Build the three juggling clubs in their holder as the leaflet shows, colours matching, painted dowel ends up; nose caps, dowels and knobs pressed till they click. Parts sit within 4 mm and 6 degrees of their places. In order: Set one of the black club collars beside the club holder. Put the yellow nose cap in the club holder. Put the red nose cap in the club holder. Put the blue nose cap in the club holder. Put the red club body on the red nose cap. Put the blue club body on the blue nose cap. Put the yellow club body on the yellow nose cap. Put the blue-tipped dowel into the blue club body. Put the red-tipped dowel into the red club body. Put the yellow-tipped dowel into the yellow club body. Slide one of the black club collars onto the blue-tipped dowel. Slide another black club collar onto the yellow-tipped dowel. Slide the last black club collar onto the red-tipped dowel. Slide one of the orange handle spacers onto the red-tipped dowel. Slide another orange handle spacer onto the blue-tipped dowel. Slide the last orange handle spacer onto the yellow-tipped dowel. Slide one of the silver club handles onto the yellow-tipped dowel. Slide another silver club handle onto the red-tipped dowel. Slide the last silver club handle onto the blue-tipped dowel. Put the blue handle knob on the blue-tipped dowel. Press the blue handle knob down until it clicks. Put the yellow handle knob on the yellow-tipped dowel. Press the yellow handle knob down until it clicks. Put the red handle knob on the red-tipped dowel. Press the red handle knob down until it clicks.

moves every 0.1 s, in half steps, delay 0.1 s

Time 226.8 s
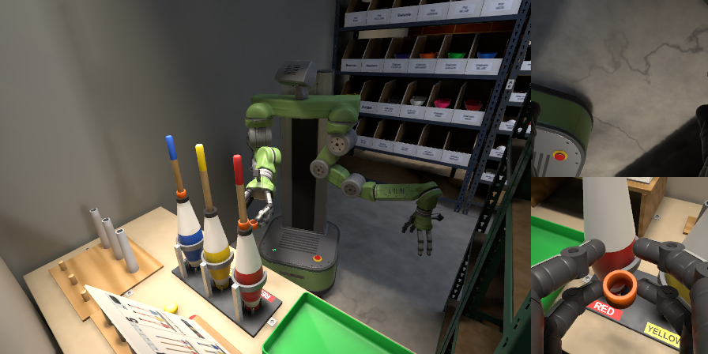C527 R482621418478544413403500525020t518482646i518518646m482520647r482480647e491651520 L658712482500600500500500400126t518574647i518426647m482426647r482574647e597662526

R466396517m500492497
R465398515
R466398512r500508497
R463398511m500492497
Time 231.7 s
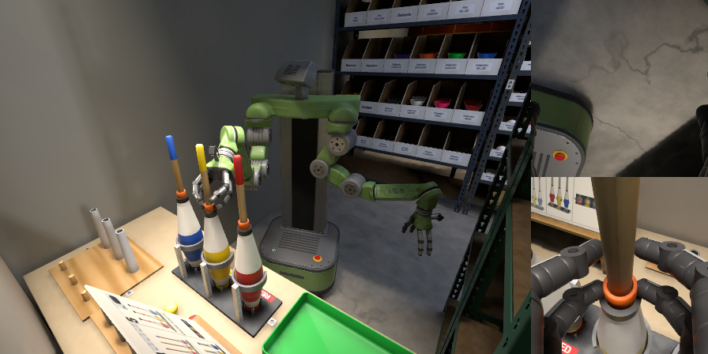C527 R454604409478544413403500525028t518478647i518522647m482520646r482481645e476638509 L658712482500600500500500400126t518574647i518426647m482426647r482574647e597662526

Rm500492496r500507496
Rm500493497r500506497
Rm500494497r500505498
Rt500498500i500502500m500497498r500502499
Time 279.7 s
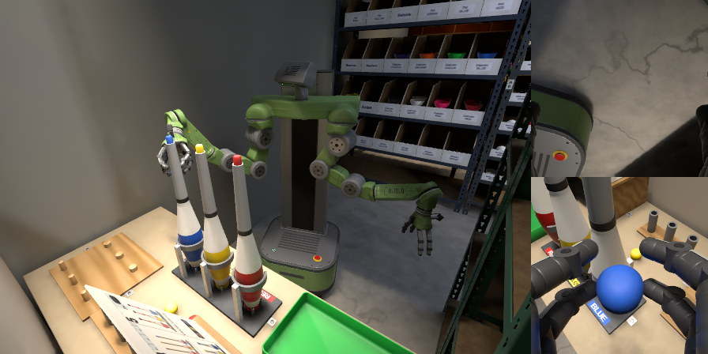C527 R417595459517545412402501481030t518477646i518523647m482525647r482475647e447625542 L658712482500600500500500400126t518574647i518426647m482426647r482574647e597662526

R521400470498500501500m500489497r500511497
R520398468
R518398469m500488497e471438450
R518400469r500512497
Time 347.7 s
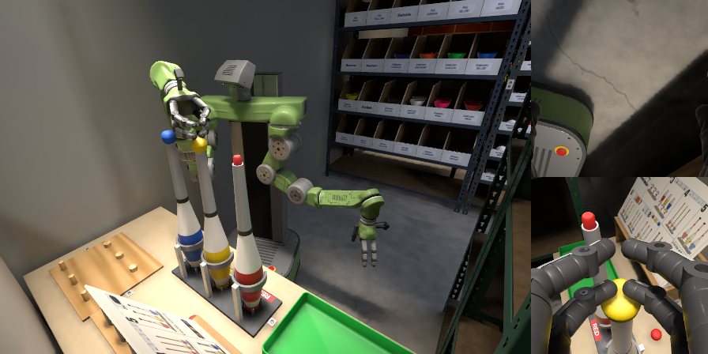C527 R453550410546543422414500449007t519488647i518511647m482511647r482488647e423591493 L593707465500600500500500400126t518574647i518426647m482426647r482574647e531657509

R442466513499486498500t500484500i500517500m500518500r500483500
R435502481498480496500t500483500i500519500m500517500r500483500
R439538448498476496500t500487500i500515500m500512500r500487500
R449560432498478496500
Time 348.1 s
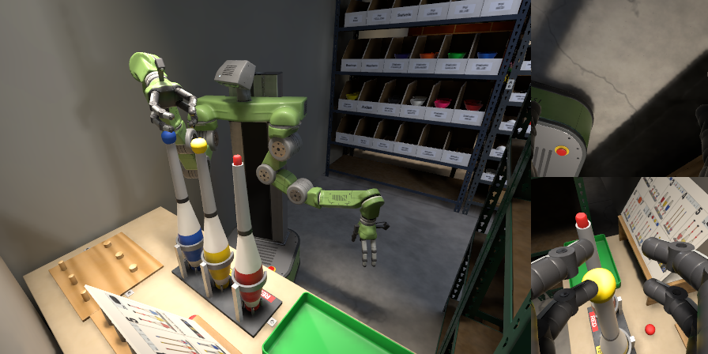C527 R441548409555543428420501439046t519468647i518530647m482532647r482469647e412587492 L593707465500600500500500400126t518574647i518426647m482426647r482574647e531657509

R458568436496482497500
R467578447496486497500
R476586456496490497500
R486594462496494497500
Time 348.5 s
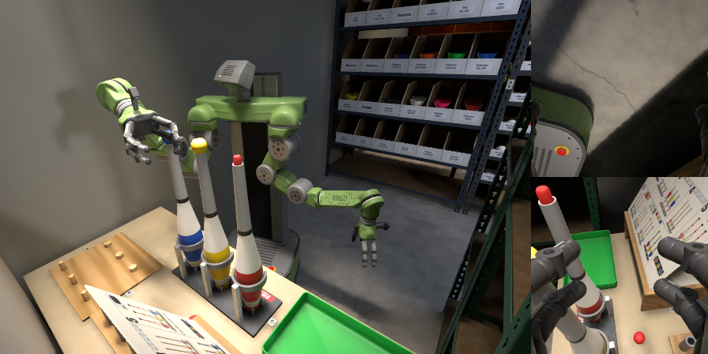C527 R433564395565541435429501430057t519464647i518537647m482536647r482464647e405596486 L593707465500600500500500400126t518574647i518426647m482426647r482574647e531657509

R492596470496498495500
R496600478
R499600485498500496500
R503600488496500495500
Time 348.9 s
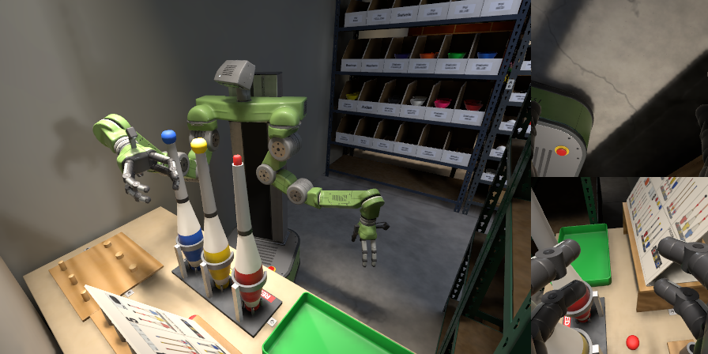C527 R432585388567538436430501428057t519464647i518537647m482536647r482463647e405613487 L593707465500600500500500400126t518574647i518426647m482426647r482574647e531657509

R504602489
R504604489498498496500
R501600488
R498602487499496498500
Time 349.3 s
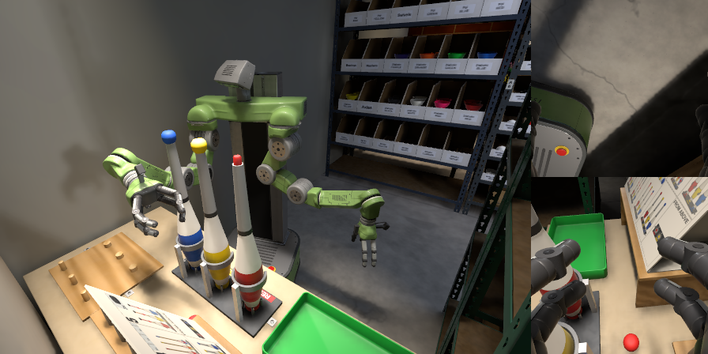C527 R433608385568534435431502428057t519464647i518537647m482536647r482463647e406629490 L593707465500600500500500400126t518574647i518426647m482426647r482574647e531657509

R499600489499494498500
R501602488499494498500
R501602488499496498500
R501602488499496498500
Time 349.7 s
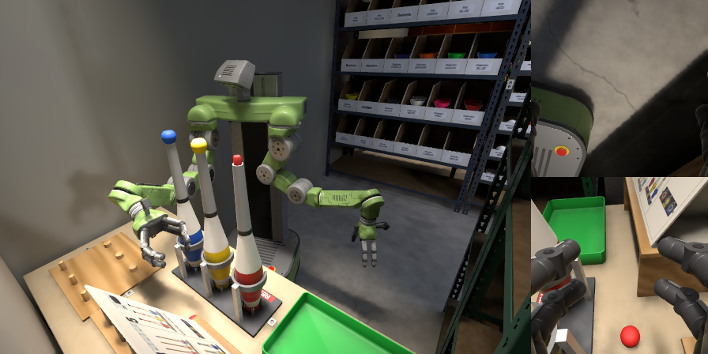C527 R433630382571533438434502425057t519464647i518537647m482536647r482463647e407639491 L593707465500600500500500400126t518574647i518426647m482426647r482574647e531657509

R502600490497496499500
R505600491
R505600491499498498500
R505598491498498496500
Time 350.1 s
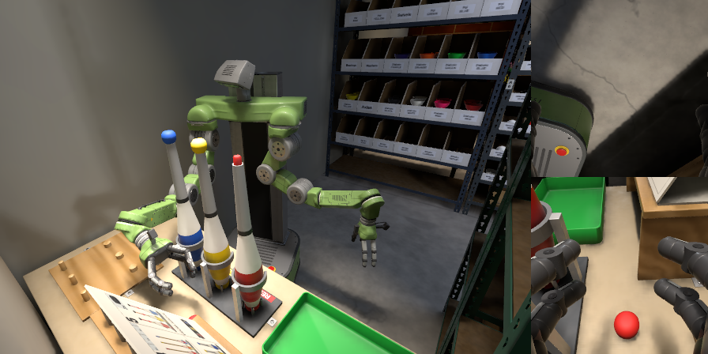C527 R434652380573532439435502424057t519464647i518537647m482536647r482463647e407647491 L593707465500600500500500400126t518574647i518426647m482426647r482574647e531657509

R505592493496498497500
R506578495
R505560497499500498500
R502532499
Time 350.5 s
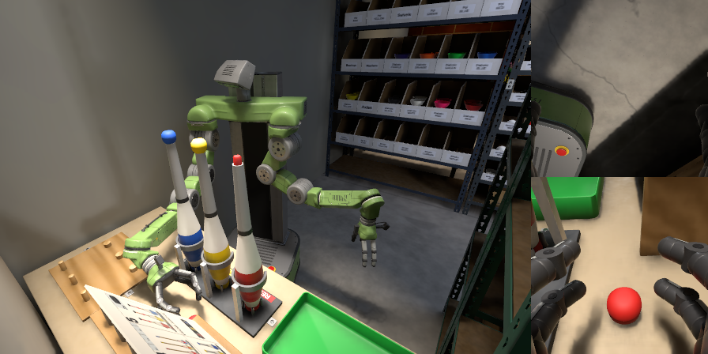C527 R435671378574530440437502423057t519464647i518537647m482537647r482463647e407651490 L593707465500600500500500400126t518574647i518426647m482426647r482574647e531657509

hold
hold
R499498503
R501502502t500502500i500498500m500498500r500502500
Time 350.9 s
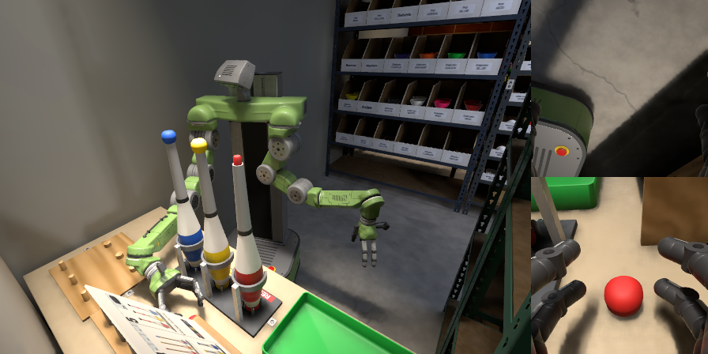C527 R436674378574529440437502423057t519464647i518537647m482536647r482463647e407651490 L593707465500600500500500400126t518574647i518426647m482426647r482574647e531657509

R505516496497500499500t500504499i500494499m500494499r500506499
R509530491496500500500t500502500i500498500m500498500r500502500
R509532491t500502500i500497500m500497500r500503500
R506522495497502499500t500506499i500493499m500493499r500507499
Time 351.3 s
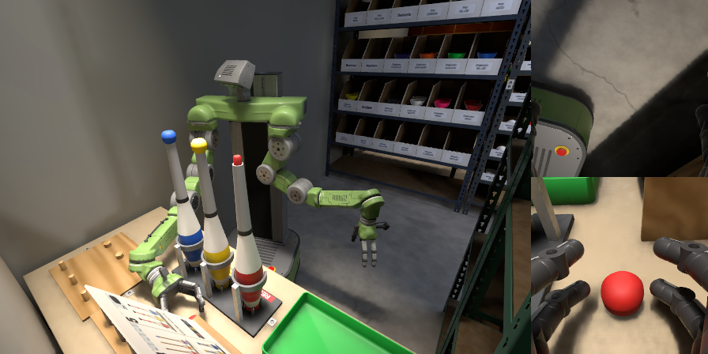C527 R437680376574528440437501422051t519466647i518533646m482533647r482467646e408651488 L593707465500600500500500400126t518574647i518426647m482426647r482574647e531657509

R504510498t500505500i500495500m500495500r500505500
R500504500498500501500t500505500i500495500m500495500r500505500
Rt500504501i500496501m500496501r500504501
Rt500504500i500496500m500496500r500504500
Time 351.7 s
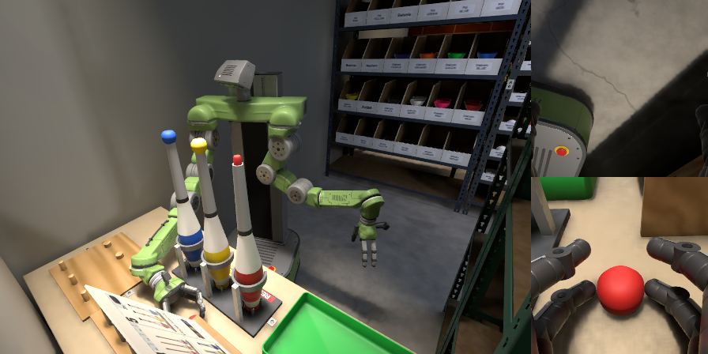C527 R438681375574527439437500423039t518473646i518527646m482527646r482473646e408651488 L593707465500600500500500400126t518574647i518426647m482426647r482574647e531657509

Rt500502500i500499500m500499500r500501500
R501498502t500502499i500496499m500495499r500505499
Rt500505498i500492497m500491497r500509497
Ri500492498
R499494503t500507498i500490497m500487496r500513496
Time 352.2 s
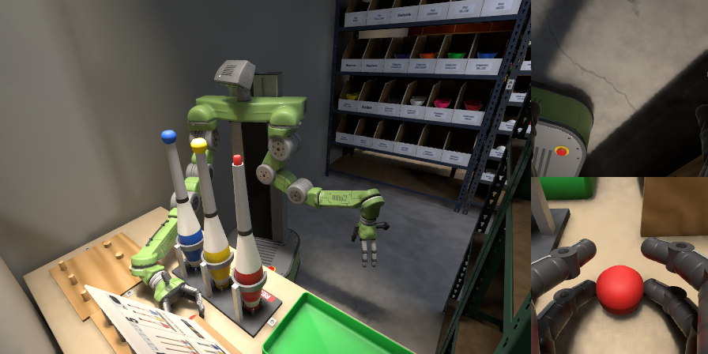C527 R438681375574528439437500423027t518478645i518521645m482525646r482474646e408651488 L593707465500600500500500400126t518574647i518426647m482426647r482574647e531657509

R499474503t500511497i500485495m500478493r500522493
R497448504t500514496i500481493m500472490r500528490
R497422504t500508498i500489496m500476492r500524492
R497406504502498499500t500488504i500516506m500498501r500502501
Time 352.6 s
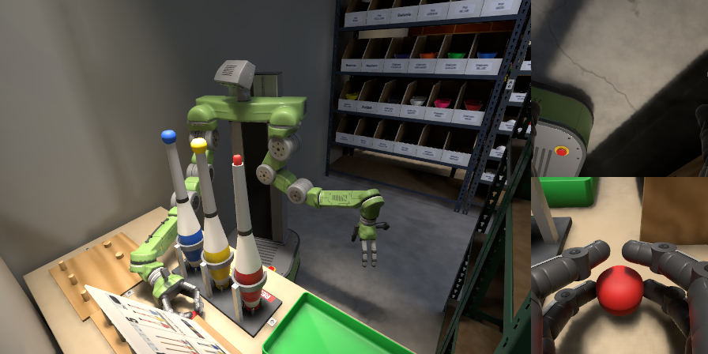C527 R438674376574528439436500423000t518490642i518504639m482524646r482475646e408650489 L593707465500600500500500400126t518574647i518426647m482426647r482574647e531657509

R498398505
R498394505r500503501
R496394506m500496500r500505500
R496394506r500506499e496470491 Le500498500
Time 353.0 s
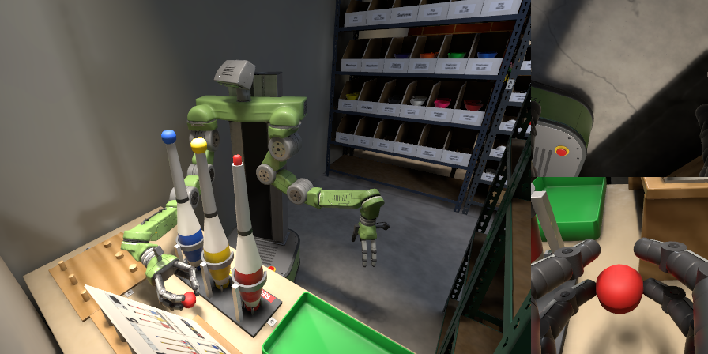C527 R437652376575528440437500422028t518477646i518521646m482526647r482474648e408643489 L593707465500600500500500400126t518574647i518426647m482426647r482574647e531657509

R497394508m500495499
R497394508499502498500r500506498
R497392508m500493498r500507498
R497394508498502501500
